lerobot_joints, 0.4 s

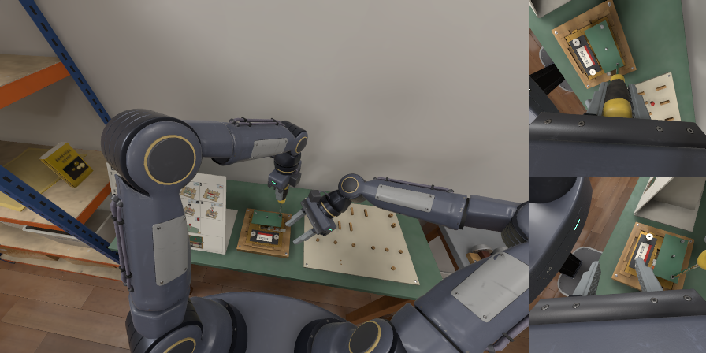R joints 37 46 57 114 -16 52 -87, 346 -38 1016, -31 64 -70, 90 44 0, 52. L joints -38 37 -9 89 -14 66 99, 449 10 1071, 0 1 -100, 88 -47 0, 29. Torso joints 577. Base. Camera 51 11 1590, 66 10 -74, 14 -99 0
{"right_j1.pos": 37.1, "right_j2.pos": 46.4, "right_j3.pos": 57.4, "right_j4.pos": 113.6, "right_j5.pos": -15.6, "right_j6.pos": 52.2, "right_j7.pos": -86.6, "right_grip.pos": 47, "left_j1.pos": -37.9, "left_j2.pos": 36.7, "left_j3.pos": -9.0, "left_j4.pos": 89.1, "left_j5.pos": -13.8, "left_j6.pos": 65.5, "left_j7.pos": 99.0, "left_grip.pos": 26, "t1.pos": 577.4, "forward.pos": 0.0, "left.pos": 0.0, "turn_left.pos": 0.0}

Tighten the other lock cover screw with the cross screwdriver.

{"right_j1.pos": 37.1, "right_j2.pos": 46.3, "right_j3.pos": 57.5, "right_j4.pos": 113.6, "right_j5.pos": -15.6, "right_j6.pos": 52.3, "right_j7.pos": -86.5, "right_grip.pos": 47, "left_j1.pos": -29.9, "left_j2.pos": 36.3, "left_j3.pos": 2.2, "left_j4.pos": 89.5, "left_j5.pos": -20.1, "left_j6.pos": 66.3, "left_j7.pos": 53.8, "left_grip.pos": 0, "t1.pos": 577.2, "forward.pos": 0.0, "left.pos": 0.0, "turn_left.pos": 0.0}
